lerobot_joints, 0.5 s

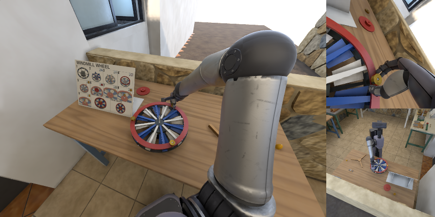R joints 153 16 -11 109 -58 -9 55, 524 -295 88, -2 1 -100, 94 -33 -2, 31, tips 13 18 104, 20 61 105, 5 61 105, -8 34 55. Torso joints 686. Base. Head -26 46. Camera 123 -36 540, 63 -30 -72, -43 -90 0
{"j1.pos": 153.0, "j2.pos": 15.7, "j3.pos": -11.3, "j4.pos": 108.8, "j5.pos": -58.4, "j6.pos": -9.3, "j7.pos": 54.6, "grip.pos": 38, "thumb_x.pos": 12.7, "thumb_y.pos": 17.8, "thumb_z.pos": 104.4, "index_x.pos": 19.7, "index_y.pos": 60.9, "index_z.pos": 105.3, "middle_x.pos": 5.0, "middle_y.pos": 60.8, "middle_z.pos": 105.2, "ring_x.pos": -8.2, "ring_y.pos": 33.7, "ring_z.pos": 55.3, "t1.pos": 686.0, "forward.pos": 0.0, "left.pos": 0.0, "turn_left.pos": 0.0, "pan.pos": -25.7, "tilt.pos": 45.7}

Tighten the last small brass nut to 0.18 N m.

{"j1.pos": 140.5, "j2.pos": 63.0, "j3.pos": 27.2, "j4.pos": 90.3, "j5.pos": -44.8, "j6.pos": -45.3, "j7.pos": -41.2, "grip.pos": 38, "thumb_x.pos": 12.7, "thumb_y.pos": 17.3, "thumb_z.pos": 104.4, "index_x.pos": 19.8, "index_y.pos": 61.4, "index_z.pos": 105.3, "middle_x.pos": 5.0, "middle_y.pos": 60.9, "middle_z.pos": 105.2, "ring_x.pos": -8.2, "ring_y.pos": 33.9, "ring_z.pos": 55.1, "t1.pos": 686.7, "forward.pos": 0.0, "left.pos": 0.0, "turn_left.pos": 0.0, "pan.pos": -25.6, "tilt.pos": 45.7}
